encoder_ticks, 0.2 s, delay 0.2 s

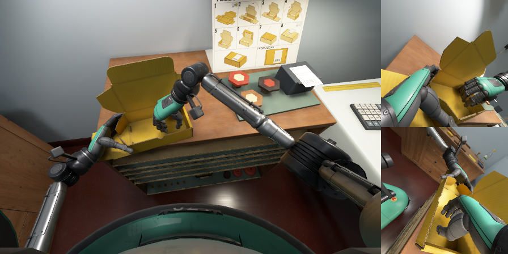R joints 42 13 -53 90 61 -82 -46, 400 67 875, 2 -10 -99, -18 98 -10, 29, tips 15 24 125, 21 68 125, 4 68 125, -12 69 121, -28 73 109. L joints -24 13 15 103 111 -48 -15, 384 204 877, 27 -95 -13, -96 -27 -1, 96, tips 15 29 113, 21 -125 111, 4 -124 113, -12 -123 111, -27 -116 93. Torso joints 316. Base. Head 0 54. Camera 94 -1 1358, 54 0 -84, 0 -100 0
2530,2191,1443,3067,2744,1116,1528,29,15,24,125,21,68,125,4,68,125,-12,69,121,-28,73,109,1777,2196,2214,3219,3309,1502,1882,96,15,29,113,21,-125,111,4,-124,113,-12,-123,111,-27,-116,93,316,0,0,2048,2048,2667

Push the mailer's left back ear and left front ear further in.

2512,2186,1429,3028,2731,1154,1496,28,15,25,125,21,68,126,4,67,125,-12,69,121,-28,72,109,1794,2185,2212,3183,3331,1482,1874,96,15,25,115,21,-123,112,4,-124,113,-12,-123,111,-28,-118,92,315,0,0,2048,2048,2667
